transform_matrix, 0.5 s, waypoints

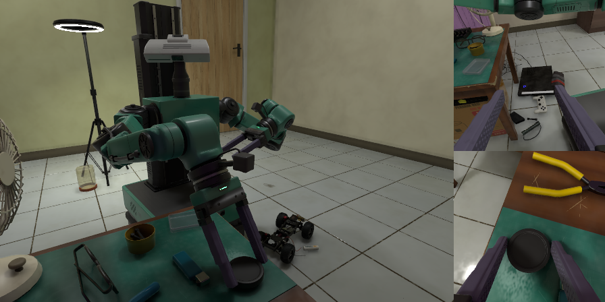R 690 -254 24, 53 4 -84, 8 -100 0, 61. L 356 -16 83, -12 -92 -38, -99 14 -3, 70. Camera 932 -483 318, -75 59 -29, 62 78 -1
right matrix: 0.841 0.082 0.534 0.690 0.070 -0.997 0.043 -0.254 0.536 0.001 -0.844 0.024; gripper: 0.061
left matrix: -0.086 -0.989 -0.120 0.356 -0.377 0.143 -0.915 -0.016 0.922 -0.033 -0.385 0.083; gripper: 0.070

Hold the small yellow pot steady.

right matrix: 0.845 0.062 0.531 0.638 0.049 -0.998 0.037 -0.282 0.532 -0.005 -0.847 0.092; gripper: 0.058
left matrix: -0.031 -0.999 -0.008 0.416 -0.390 0.020 -0.921 -0.125 0.920 -0.026 -0.390 0.080
